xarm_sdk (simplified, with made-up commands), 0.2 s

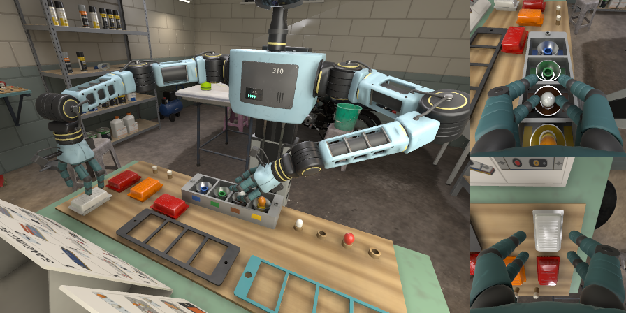R 585 -366 84, 0 0 -100, 1 -100 0, 63, tips 19 -40 131, 19 40 131, -19 40 131, -19 -40 131. L 382 31 75, 4 -77 -64, -100 -5 0, 29, tips 19 23 131, 19 -22 131, -19 -20 130, -19 20 130. Base. Camera 878 236 464, -81 -37 -47, -43 90 4
right.set_servo_cartesian([585.1, -365.9, 84.3, -180.0, 0.0, 0.7])
right.set_gripper_position(480)
right.move_thumb(18.6, -39.7, 130.9)
right.move_index(18.6, 39.6, 131.2)
right.move_middle(-18.6, 39.7, 130.9)
right.move_ring(-18.6, -39.9, 131.0)
left.set_servo_cartesian([381.7, 30.9, 75.0, 180.0, -50.0, -86.9])
left.set_gripper_position(217)
left.move_thumb(18.6, 22.5, 131.1)
left.move_index(18.6, -22.2, 131.0)
left.move_middle(-18.6, -20.4, 129.8)
left.move_ring(-18.6, 20.3, 129.9)
base.move(0.0, 0.0, 0.0)

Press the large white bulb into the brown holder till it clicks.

right.set_servo_cartesian([585.1, -366.1, 84.2, -179.9, 0.0, 0.7])
right.set_gripper_position(483)
right.move_thumb(18.6, -39.9, 130.9)
right.move_index(18.6, 39.9, 131.2)
right.move_middle(-18.6, 40.1, 131.0)
right.move_ring(-18.6, -40.4, 131.0)
left.set_servo_cartesian([381.8, 30.9, 75.0, 180.0, -50.0, -86.9])
left.move_thumb(18.6, 22.6, 131.0)
left.move_index(18.6, -22.4, 131.0)
left.move_middle(-18.6, -22.2, 130.6)
left.move_ring(-18.6, 21.7, 130.3)
